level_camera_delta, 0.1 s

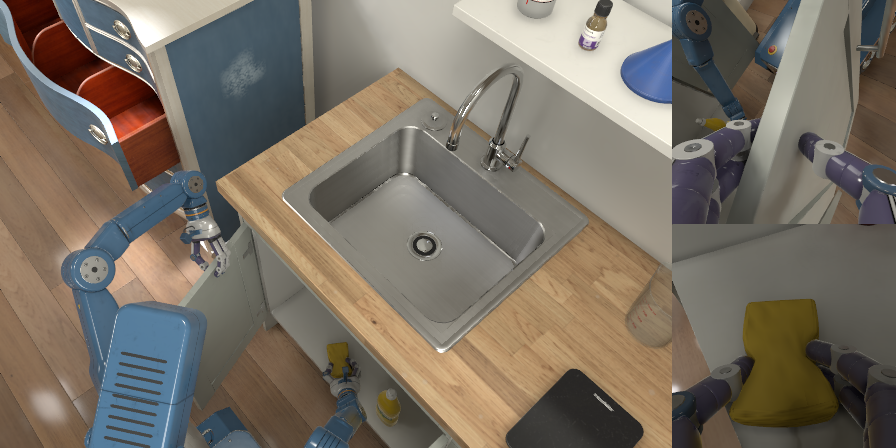R 25 1898 726, -12 53 84, 99 0 14, 41, tips 0 -31 147, 12 25 147, -12 29 147. L -309 1392 791, 23 75 -62, -88 43 20, 16, tips 0 19 144, 12 -14 146, -12 -14 147. Camera 2089, 0 83 56, 100 -1 0

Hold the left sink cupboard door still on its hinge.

R504501476500502500485t500506499i500495500m500494499 L500501500500500500486t500488496i500510496m500512496
